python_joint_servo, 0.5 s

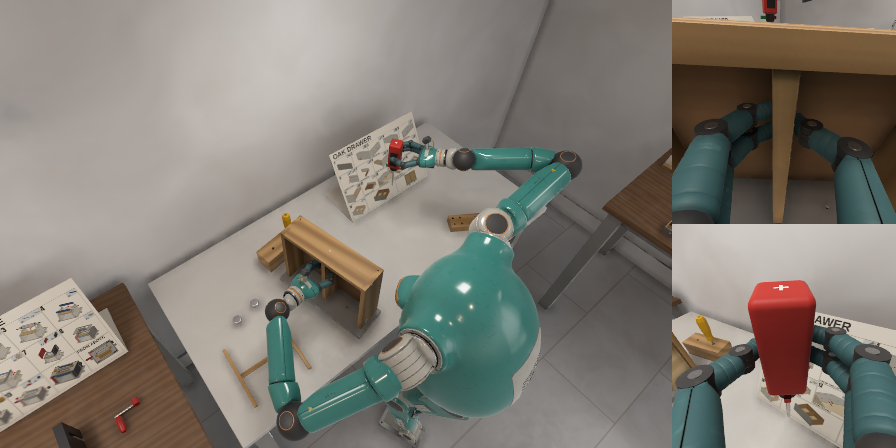R joints 117 132 -110 138 -156 12 -18, 470 -375 336, 93 26 -24, 27 -96 2, 35, tips 0 -26 144, 12 26 146, -12 26 146. L joints 43 60 -29 110 133 -50 21, 426 70 205, -2 -98 -20, -100 2 0, 8, tips 0 11 145, 12 -13 146, -12 -13 145. Torso joints 450. Base. Camera -53 614 1403, 38 -46 -80, -79 -61 -2
right.servo_j([2.049, 2.304, -1.923, 2.404, -2.722, 0.210, -0.314])
right.gripper.move(0.035)
right.move_thumb(0.000, -0.026, 0.144)
right.move_index(0.012, 0.026, 0.146)
right.move_middle(-0.012, 0.026, 0.146)
left.servo_j([0.756, 1.047, -0.509, 1.920, 2.314, -0.876, 0.362])
left.gripper.move(0.008)
left.move_thumb(0.000, 0.011, 0.145)
left.move_index(0.012, -0.013, 0.146)
left.move_middle(-0.012, -0.013, 0.145)
torso.move(0.450)
base.move(0.000, 0.000, 0.000)

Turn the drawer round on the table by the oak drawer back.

right.servo_j([2.047, 2.306, -1.921, 2.404, -2.720, 0.208, -0.315])
right.gripper.move(0.020)
right.move_thumb(0.000, 0.017, 0.120)
right.move_index(0.012, -0.010, 0.130)
right.move_middle(-0.012, -0.011, 0.128)
left.servo_j([0.757, 1.047, -0.512, 1.915, 2.315, -0.888, 0.362])
left.gripper.move(0.000)
left.move_thumb(0.000, -0.028, 0.115)
left.move_index(0.012, 0.021, 0.126)
left.move_middle(-0.012, 0.019, 0.126)
